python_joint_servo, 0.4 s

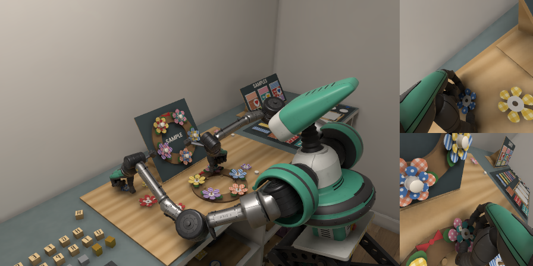R joints 127 -2 -103 82 89 -111 143, 518 41 33, 0 -2 -100, 42 -91 1, 21, tips 16 21 107, 17 71 108, 6 44 71, -10 40 63, -21 39 57. L joints 76 43 -30 72 48 -75 9, 720 369 9, 3 0 -100, -100 0 -3, 31, tips 15 -15 109, 15 -80 112, 6 -44 70, -10 -41 63, -21 -39 57. Torso joints 111. Base. Camera -261 983 829, 60 -66 -45, -75 -67 -2
right.servo_j([2.211, -0.034, -1.797, 1.432, 1.546, -1.937, 2.493])
right.gripper.move(0.021)
right.move_thumb(0.016, 0.021, 0.107)
right.move_index(0.017, 0.071, 0.108)
right.move_middle(0.006, 0.044, 0.071)
right.move_ring(-0.010, 0.040, 0.063)
right.move_little(-0.021, 0.039, 0.057)
left.servo_j([1.321, 0.744, -0.529, 1.254, 0.833, -1.309, 0.152])
left.gripper.move(0.031)
left.move_thumb(0.015, -0.015, 0.109)
left.move_index(0.015, -0.080, 0.112)
left.move_middle(0.006, -0.044, 0.070)
left.move_ring(-0.010, -0.041, 0.063)
left.move_little(-0.021, -0.039, 0.057)
torso.move(0.111)
base.move(0.000, 0.000, 0.000)

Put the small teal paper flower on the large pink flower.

right.servo_j([2.211, -0.035, -1.797, 1.430, 1.546, -1.937, 2.491])
right.gripper.move(0.029)
right.move_thumb(0.016, 0.016, 0.107)
right.move_index(0.016, 0.077, 0.108)
right.move_middle(0.006, 0.044, 0.074)
right.move_ring(-0.010, 0.040, 0.065)
right.move_little(-0.021, 0.039, 0.059)
left.servo_j([1.321, 0.742, -0.532, 1.248, 0.834, -1.311, 0.149])
left.move_index(0.016, -0.080, 0.112)
left.move_middle(0.006, -0.044, 0.071)
left.move_ring(-0.010, -0.040, 0.063)
